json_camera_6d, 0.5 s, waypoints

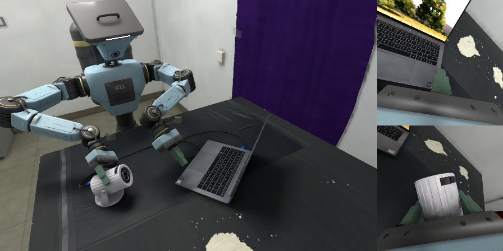R -263 198 764, 57 75 -34, -31 -19 -93, 82. L -20 134 788, 60 80 -9, -48 27 -83, 0. Camera 634, -6 -85 -53
{"right": {"position": [-0.263, 0.198, 0.764], "rotation": [0.759, -0.639, -0.125, -0.312, -0.188, -0.931], "gripper": 0.082}, "left": {"position": [-0.020, 0.134, 0.788], "rotation": [0.642, -0.540, -0.544, -0.480, 0.269, -0.835], "gripper": 0.000}}

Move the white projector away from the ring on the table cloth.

{"right": {"position": [-0.250, 0.189, 0.716], "rotation": [0.765, -0.630, -0.134, -0.323, -0.195, -0.926], "gripper": 0.072}, "left": {"position": [-0.020, 0.134, 0.788], "rotation": [0.642, -0.541, -0.543, -0.480, 0.269, -0.835], "gripper": 0.000}}
